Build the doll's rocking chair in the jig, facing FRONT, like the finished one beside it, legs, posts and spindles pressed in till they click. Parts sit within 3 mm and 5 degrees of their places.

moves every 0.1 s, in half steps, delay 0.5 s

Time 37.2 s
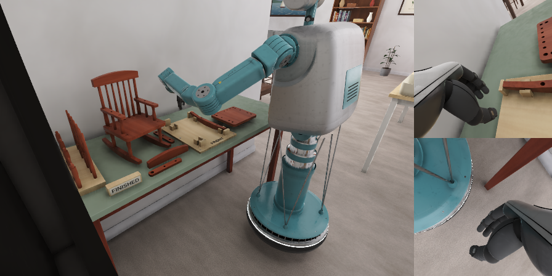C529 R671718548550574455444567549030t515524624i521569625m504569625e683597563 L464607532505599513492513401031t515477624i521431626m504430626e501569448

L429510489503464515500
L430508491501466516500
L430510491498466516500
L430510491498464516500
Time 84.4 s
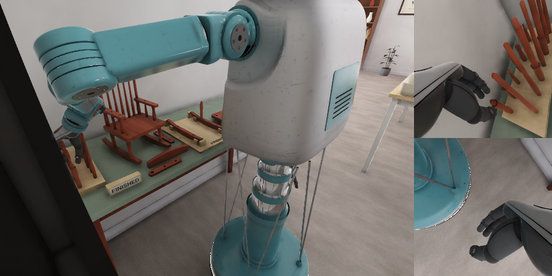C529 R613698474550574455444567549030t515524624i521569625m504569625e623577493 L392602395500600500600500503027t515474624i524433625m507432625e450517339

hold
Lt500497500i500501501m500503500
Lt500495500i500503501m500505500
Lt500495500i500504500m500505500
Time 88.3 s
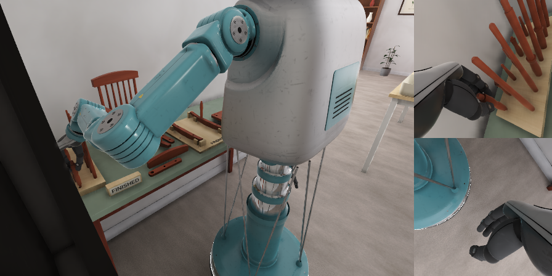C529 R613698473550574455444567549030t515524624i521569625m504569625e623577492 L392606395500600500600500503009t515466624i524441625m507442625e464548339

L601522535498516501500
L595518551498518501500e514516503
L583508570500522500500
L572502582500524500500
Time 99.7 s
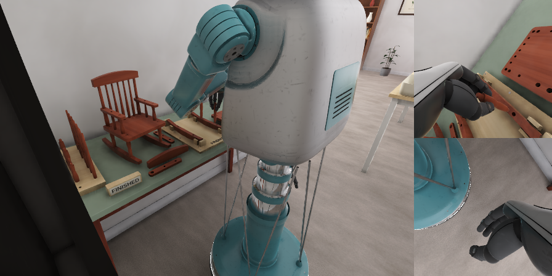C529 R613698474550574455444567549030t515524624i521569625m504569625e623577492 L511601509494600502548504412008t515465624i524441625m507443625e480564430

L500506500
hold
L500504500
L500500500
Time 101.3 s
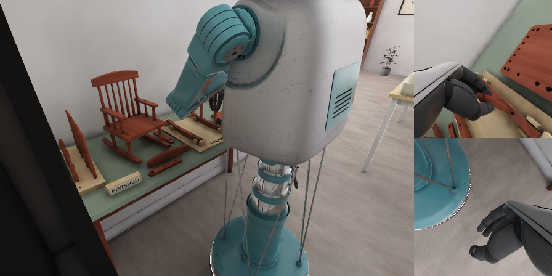C529 R613698474550574455444567549030t515524624i521569625m504569625e623577492 L511602509493600503547506412008t515465624i524441625m507443625e480565429

L500500500
hold
L505506504
L514518515501502502500
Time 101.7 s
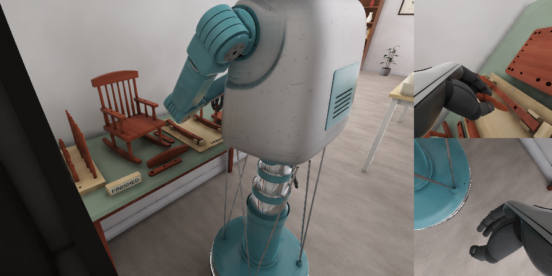C529 R613698473550574455444567549030t515524624i521569625m504569625e623577492 L512599503485598512547518413008t515465624i524441625m507443625e478567425

L516522518503502501500
L509516511
L503508501
L503504498
L504504495
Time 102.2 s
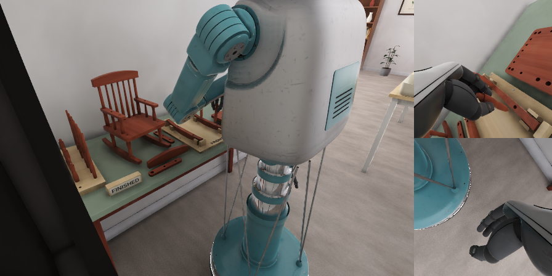C529 R613698473550574455444567549030t515524624i521569625m504569625e623577492 L512599503485598512547517413008t515465624i524441625m507443625e479567425

L504504495
L500502500497500499500
L494502506494500494500t502487496i498509497m499505497
L490502511489500490500
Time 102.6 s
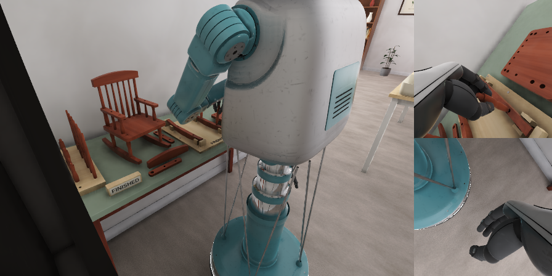C529 R613698473550574455444567549030t515524624i521569625m504569625e623577492 L515603505485598513546519413008t515465624i524441625m507443625e481568426

L488502510488500489500
L489502509491500489500
L491504508493498493500
L494506506495500496500
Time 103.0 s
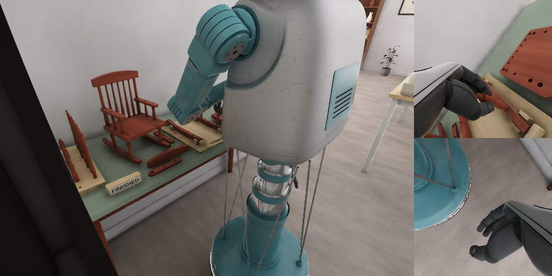C529 R613698473550574455444567549030t515524624i521569625m504569625e623577492 L515603505485598512546518413008t515465624i524441625m507443625e481568426

hold
hold
L499504498
hold
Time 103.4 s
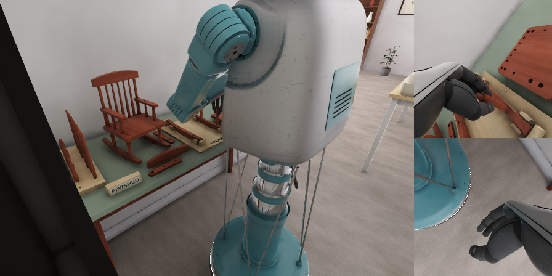C529 R613698474550574455444567549030t515524624i521569625m504569625e623577492 L514603506492600505547508412008t515465624i524441625m506444624e481567427

hold
L499506498
L499508498
L497510499
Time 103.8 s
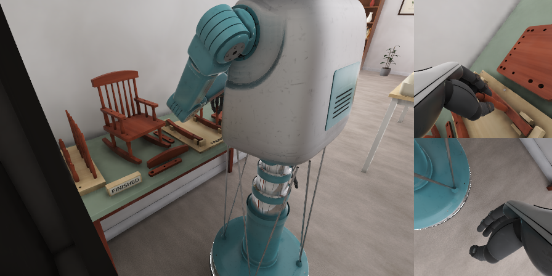C529 R613698473550574455444567549030t515524624i521569625m504569625e623577492 L513604507494600503547506412008t515465624i524441625m506444624e481567428

L497512499t501490497i498507498m500503499
Lt500497499i499502499m500501499e497496502
L499508498t500501500i500499500m500499500
Lt500501500i500499500m500499500
Lt500502500i500498500m500498500
Lt500502500i500498500m500497500
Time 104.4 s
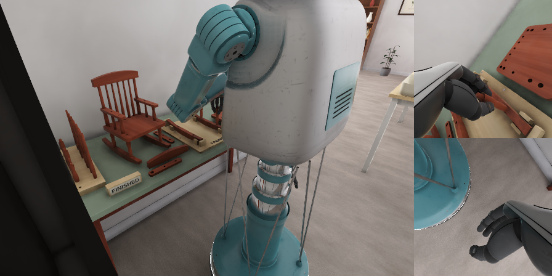C529 R613698473550574455444567549030t515524624i521569625m504569625e623577492 L513604507494600503547506412008t515465624i524441625m506444624e481567427

Lt500506500i500494500m500492500
Lt500506500i500493500m500492501
Li500495500m500494501
Li500498500m500497501
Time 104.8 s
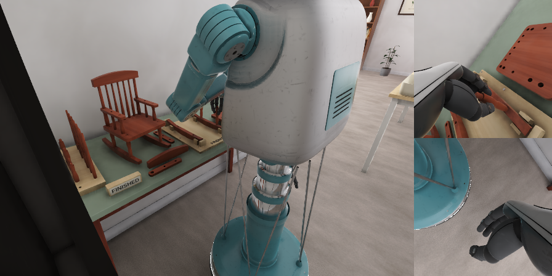C529 R613698473550574455444567549030t515524624i521569625m504569625e622577492 L513605507494600503547506412011t515467624i524440625m506443624e480566427

L500496500
L500482500
L500466500
L501458502
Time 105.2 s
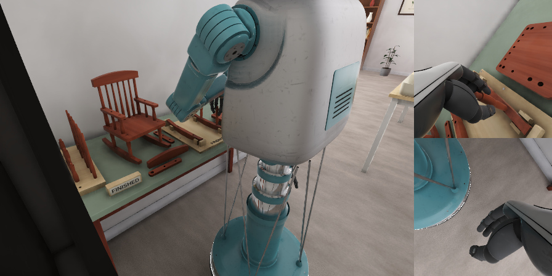C529 R613698474550574455444567549030t515524624i521569625m504569625e622577492 L513605507494600503547506412022t515472624i524434625m506436624e480566427

L501456502
L497458507499498498500
L493462512498500497500e486474523
L490474521496500493500e477464527
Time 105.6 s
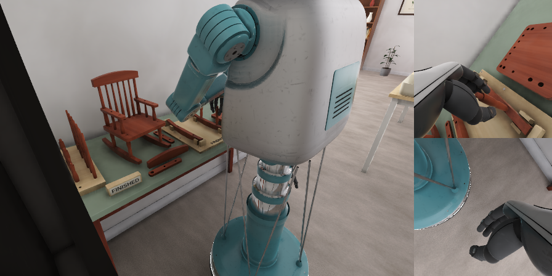C529 R613698474550574455444567549030t515524624i521569625m504569625e622577492 L513604507494600503547506412027t515474624i524432625m506433625e480566428

L485486529495500492500e479464526
L490496521e488478515
Le493492504
L500500500501500497500
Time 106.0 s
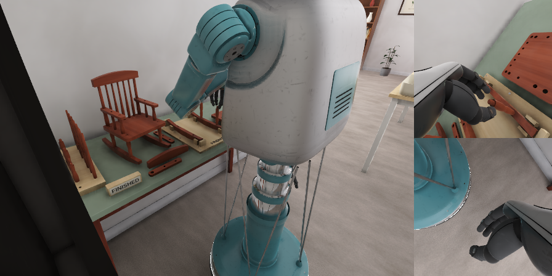C529 R613698474550574455444567549030t515524624i521569625m504569625e622577492 L513595507494600503547505412027t515474624i524432625m506433625e480564430

hold
L500500500500500500500
L500506500
L499514498500500500500
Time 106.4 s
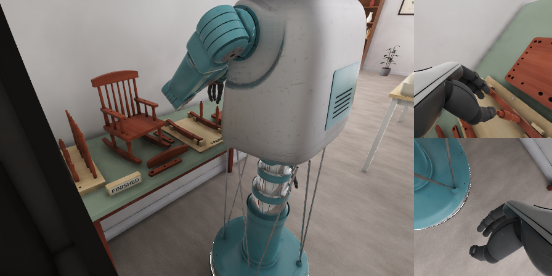C529 R613698474550574455444567549030t515524624i521569625m504569625e623577492 L511591512499600500547500412027t515474624i524432625m506433625e476558435

L498520497
L499516498
L500512500
L500510500
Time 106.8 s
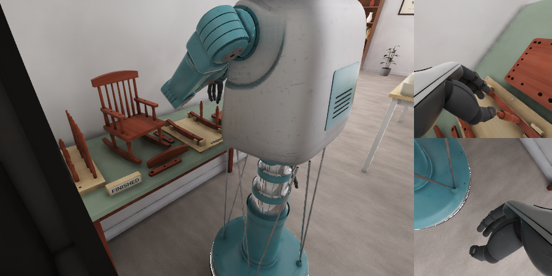C529 R613698473550574455444567549030t515524624i521569625m504569625e623577493 L511591512500600500547500412027t515474624i524432625m506433625e476557435

L500510500
L498514501t500501501
L499518503
L498522501
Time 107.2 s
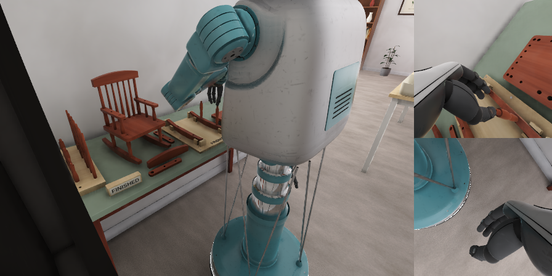C529 R613698473550574455444567549030t515524624i521569625m504569625e623577493 L510595512500600500547500412027t515474624i524432625m506433625e476559434

L499524498t501503501
L499522498
L499524498t501504501
hold
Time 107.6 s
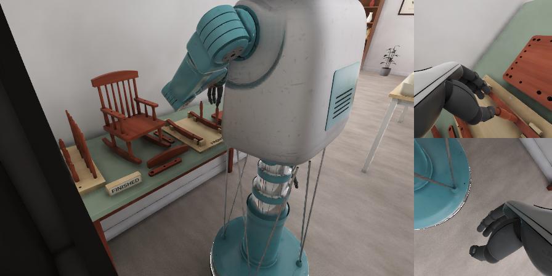C529 R613698473550574455444567549030t515524624i521569625m504569625e623577492 L511595512500600500547500412025t515473624i524432625m506433625e476559434

Lt501505502
Lt502506502
hold
Lt502507502
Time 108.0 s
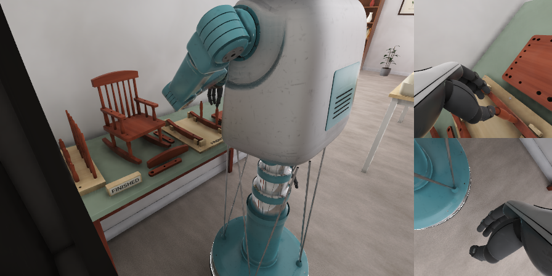C529 R613698473550574455444567549030t515524624i521569625m504569625e623577492 L511596513500600500547500412024t515472624i524432625m506433625e477559434

L498518494
L498510494t502507502
L498502497
L499492498t501505501
L500478500t500503500
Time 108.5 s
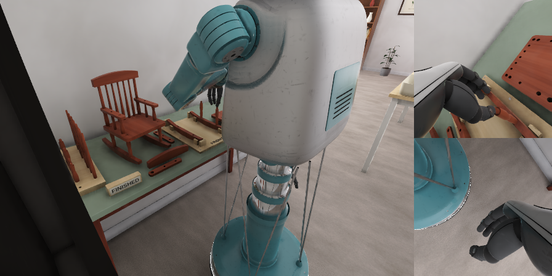C529 R613698473550574455444567549030t515524624i521569625m504569625e623577492 L511596513500600500547500412025t515472624i524432625m506433625e477559434

L500470500t499499499
L500480500t499496499
L500492500t499496499
Lt499497499
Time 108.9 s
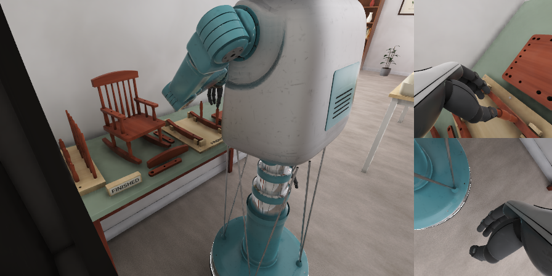C529 R613698473550574455444567549030t515524624i521569625m504569625e623577493 L510596512500600500547500412029t516477625i524432625m506433625e476559434

hold
Lt500499500
hold
hold
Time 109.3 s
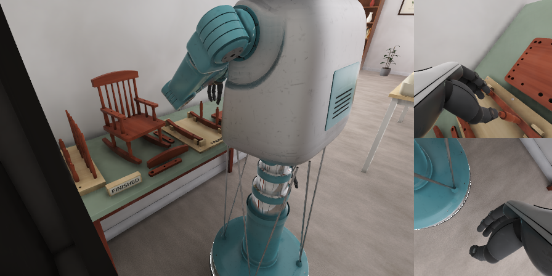C529 R613698474550574455444567549030t515524624i521569625m504569625e623577493 L510592512500600500547500412030t516477625i524432625m506433625e476558435

L503502501
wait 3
L474496479500498500500t500499500i500501500e474498481
L448492457500496500500e452500459
L428488440500494500500e439502442
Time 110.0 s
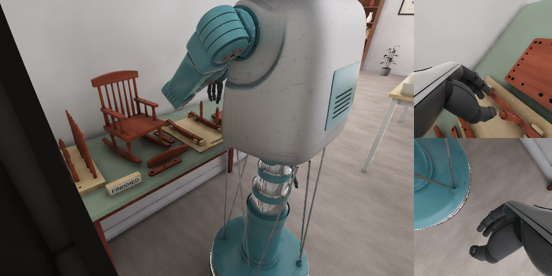C529 R613698474550574455444567549030t515524624i521569625m504569625e623577493 L510591512500600500547500412027t515474625i524432625m506433625e476558435

L420486432499494498500e438502433
L417482430499494498500e436496427
L417480430500494500500e439490425
L416478433498494501500
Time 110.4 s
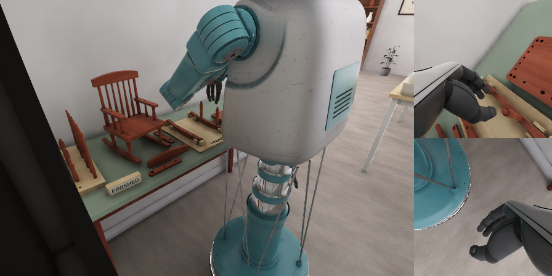C529 R613698474550574455444567549030t515524624i521569625m504569625e623577492 L507591509499600500548500412026t515474625i524432625m506433625e474558434

L415474436498494501500
L415470436498492501500
L417466435499492498500
L417462437499492498500e459460422
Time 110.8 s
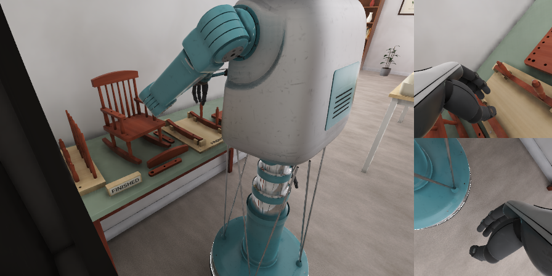C529 R613698474550574455444567549030t515524624i521569625m504569625e623577492 L491588496500600501552500414025t515473625i524433625m506433625e461558420

L417458442498490501500e462454427
L415456443498488501500
L415460443500486500500
L414464444500482500500
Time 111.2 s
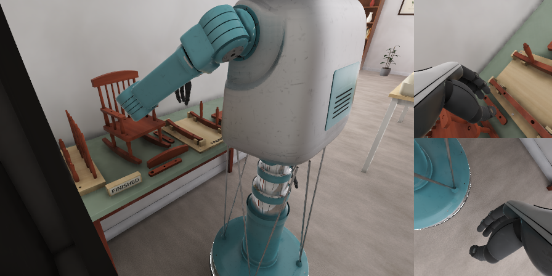C529 R613698474550574455444567549030t515524624i521569625m504569625e623577492 L473582482500600500556500417025t515473625i524433625m506433625e450554403

L410466446500478500500
L406470447500474500500
L406474447500470500500
L405480449498468501500
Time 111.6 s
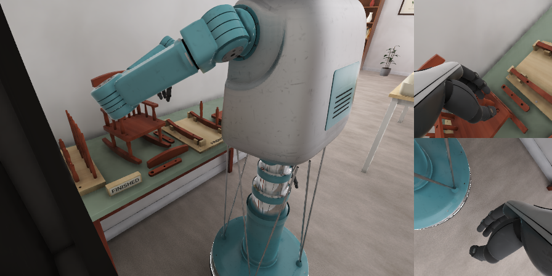C529 R613698474550574455444567549030t515524624i521569625m504569625e623577492 L455573469500600500562500422025t515473625i524433625m506433625e442546387

L404486450498468501500
L402494449500472500500e503470460
L403502446500476500500e504470459
L405506445500480500500
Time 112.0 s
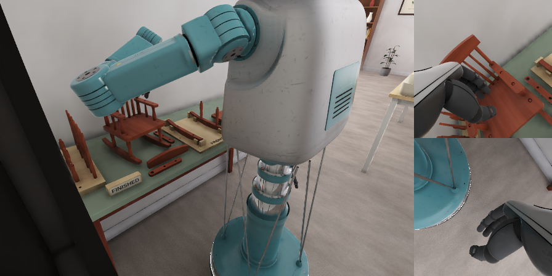C529 R613698473550574455444567549030t515524624i521569625m504569625e623577492 L436566458500600500574500433025t515473625i524433625m506433625e440537373

L405512445501484502500
L405516445501486502500
L406522444498488501500
L409528444498490501500
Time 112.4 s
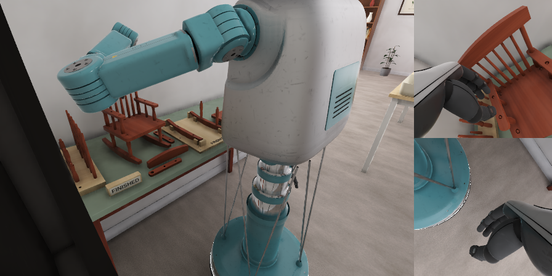C529 R613698474550574455444567549030t515524624i521569625m504569625e622577492 L415564447501600500587499451025t515473625i524433625m506433625e440531364

L415538446501490502500
L423552447501490502500
L434568453499490503500
L452586462498492501500
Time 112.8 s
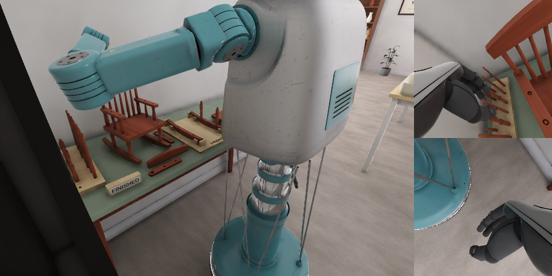C529 R613698473550574455444567549030t515524624i521569625m504569625e622577492 L395567436501600500592499461025t515473625i524433625m506433625e441527357

L472596471500494500500
L491588482501494502500
L505570492
L506540498
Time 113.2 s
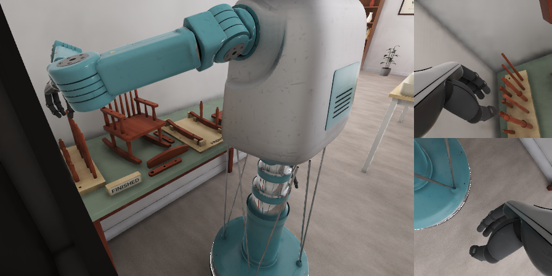C529 R613698473550574455444567549030t515524624i521569625m504569625e622577492 L377576424501600500595499468025t515473625i524433625m506433625e442528356

hold
hold
hold
L498516501500498500500
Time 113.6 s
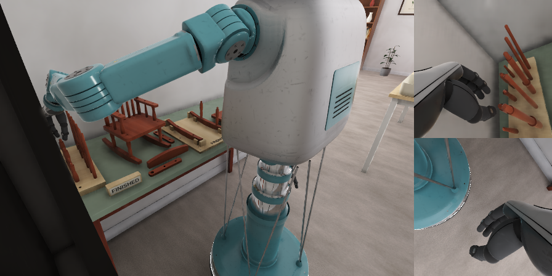C529 R613698473550574455444567549030t515524624i521569625m504569625e622577492 L372594419500600500596500473025t515473625i524433625m506433625e443534358

L497534502
L497544502e500514514
L498542501
L500538500
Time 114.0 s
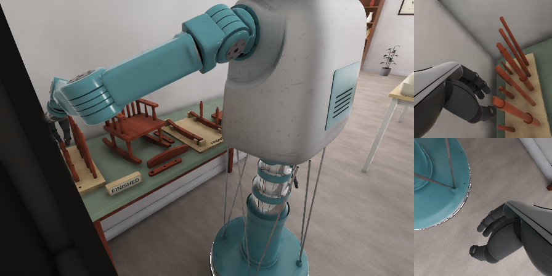C529 R613698474550574455444567549030t515524624i521569625m504569625e622577492 L373597419500600500596500473025t515473625i524433625m506433625e444536358

L503536501
L500524500
hold
hold
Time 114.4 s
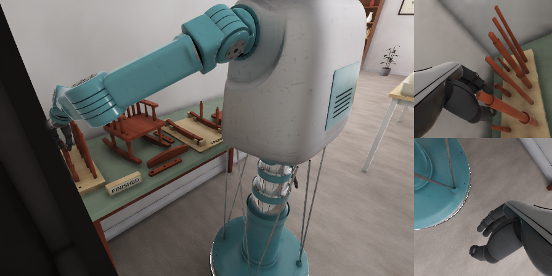C529 R613698474550574455444567549030t515524624i521569625m504569625e622577492 L372604419500600500596500473025t515473625i524433625m506433625e444538360

Lt500497500i500503500m500503500
Lt500495500i500505500m500505500
Lt500495500i500505500m500505500
Lt500495500i500505500m500505500
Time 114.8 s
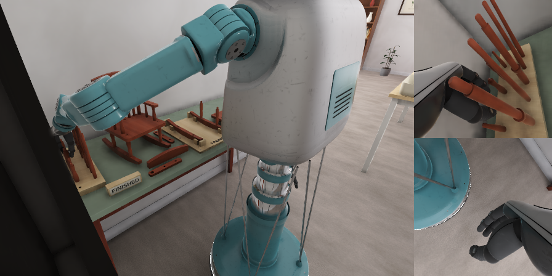C529 R613698474550574455444567549030t515524624i521569625m504569625e622577492 L372610419500600500596500473025t515473625i524433625m506433625e444541362

Lt500495500i500505500m500505500
Lt500495500i500505500m500505500
Lt500500499i500501500m500505500
Lt500497499i499502499m500501499
Lt500492497i499503498m500502498
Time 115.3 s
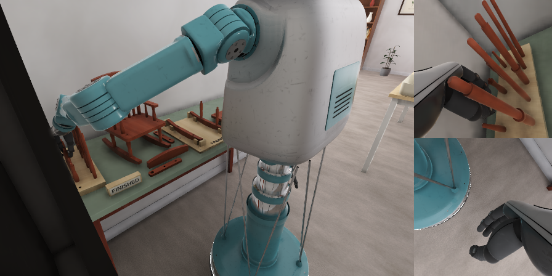C529 R613698473550574455444567549030t515524624i521569625m504569625e622577492 L372610419500600500596500473016t515469625i524438625m506437625e444541362

Lt501490498i499504499
hold
Lt501493498m500503499
hold
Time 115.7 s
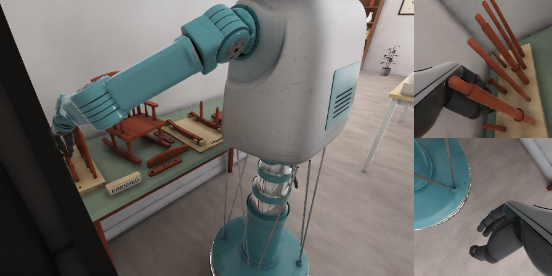C529 R613698473550574455444567549030t515524624i521569625m504569625e622577492 L372610419500600500596500473011t515468625i524441626m506442626e444541362

Lt501493498
hold
Lm500504498
L500486500i499505498
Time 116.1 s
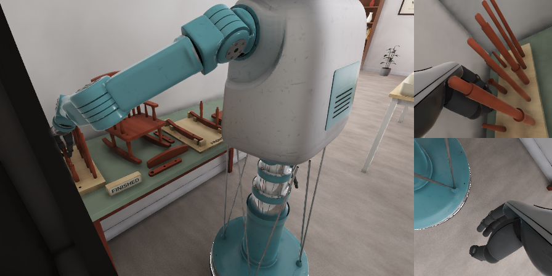C529 R613698473550574455444567549030t515524624i521569625m504569625e622577492 L372610419500600500596500473010t515465624i524441626m506441625e444541362

L500462500t501492497
L501432502
L503406501498502501500t501491498
L504390502t501491498
L506386506500504500500t501490498
L511386510503504501500t501490497
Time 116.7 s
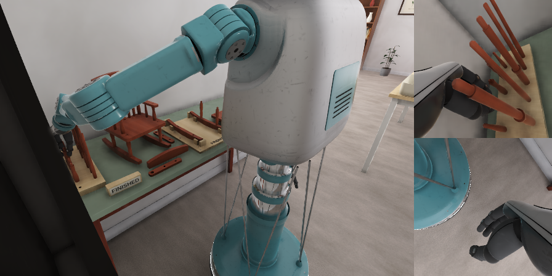C529 R613698473550574455444567549030t515524624i521569625m504569625e622577492 L372608419500600500596500473009t515466624i524441625m506441625e444540362

L515386512503504501500
L521388517501504502500
L528392525501506502500
L541402533501506502500
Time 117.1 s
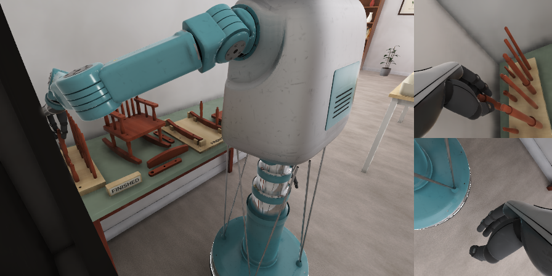C529 R613698474550574455444567549030t515524624i521569625m504569625e622577492 L373588420499600500596501472009t515466624i524441625m506441625e443533357

L554414543501506502500
L567432556501508502500e488492522
L575450568501508502500e486498533
L579466575503508501500
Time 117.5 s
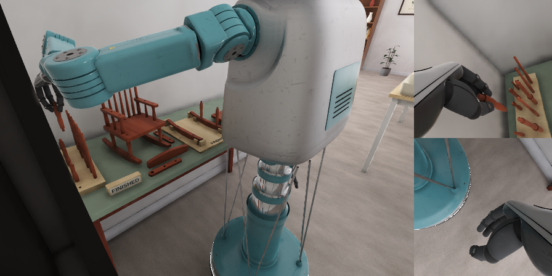C529 R613698473550574455444567549030t515524624i521569625m504569625e622577492 L376564423498600501595503469009t515465624i524441625m506441625e442525354

L580478579503508501500
L579492582501506502500
L579500585501506502500
L577508586501506502500
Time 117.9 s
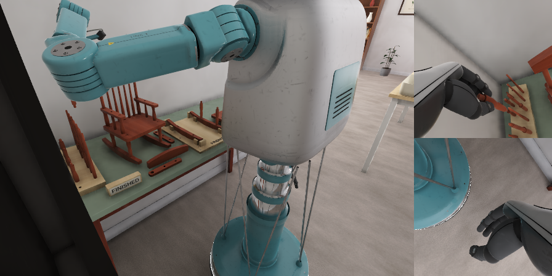C529 R613698473550574455444567549030t515524624i521569625m504569625e622577492 L389547433496600502593505465009t515465624i524441625m506441625e440522357

L577514586501506502500
L578520583503506501500
L579524582503504501500e504520580
L582526578501504502500
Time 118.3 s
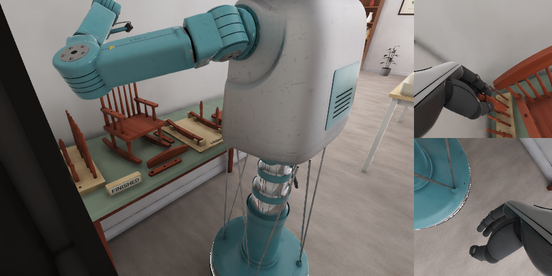C529 R613698473550574455444567549030t515524624i521569625m504569625e622577492 L406543449494600504591507460009t515465624i524441625m506441625e437525368

L584528574501504502500
L582538568501504502500
L578554561501504502500
L571570551503506501500
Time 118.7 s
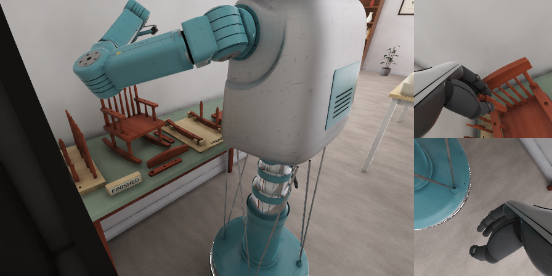C529 R613698474550574455444567549030t515524624i521569625m504569625e622577492 L422547467493600506590508457009t515465624i524441625m506441625e436531386

L563584542503506501500
L556594538501504502500e530542524
L548600533501504502500
L543602529503504501500
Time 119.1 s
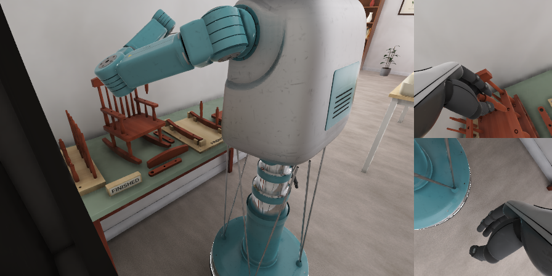C529 R613698474550574455444567549030t515524624i521569625m504569625e623577492 L439554482492599507588510454009t515465624i524441625m506441625e440536403

L542604525503504501500
L537598521501504502500e533538507
L531586518501504502500e528530506
L519560511e518522502
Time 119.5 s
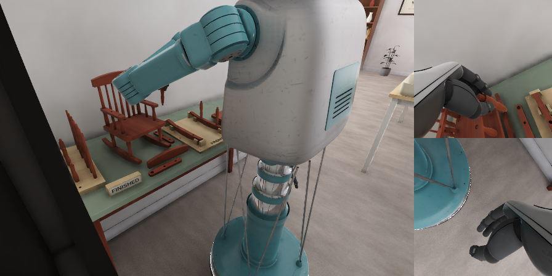C529 R613698473550574455444567549030t515524624i521569625m504569625e623577492 L452572491491599508587511452009t515465624i524441625m506441625e446545411

L508528505
hold
hold
hold
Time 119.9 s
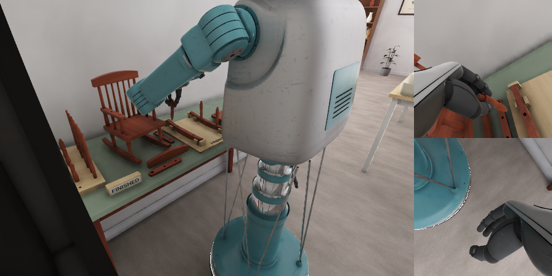C529 R613698474550574455444567549030t515524624i521569625m504569625e623577492 L461593497491599509585513449009t515465624i524441625m506441625e454554413

hold
L500500500
L508506505503502501500t502487496i499507498m500506498
L520516513t502486495
L523520514503502501500i498508497m499507497
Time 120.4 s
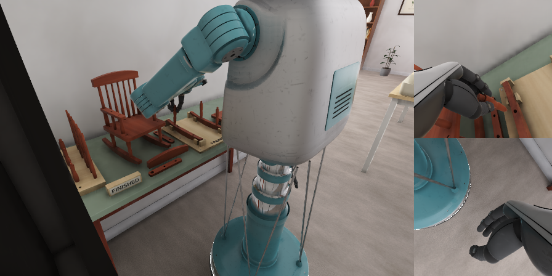C529 R613698474550574455444567549030t515524624i521569625m504569625e623577492 L462598498491599509585513449009t515465624i524441625m506441625e456557414

L513514508
L503508501
L501504497
L502504496
L505504497
L500502500498500497500
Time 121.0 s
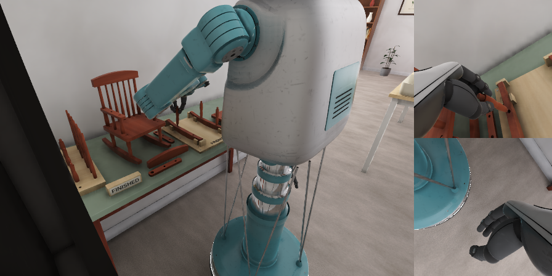C529 R613698474550574455444567549030t515524624i521569625m504569625e623577492 L466601500490599511584514448008t515464624i524441625m506441625e458558415

L494502506493500493500
L490500511489500490500
L489502512489500490500
L489502509491500489500
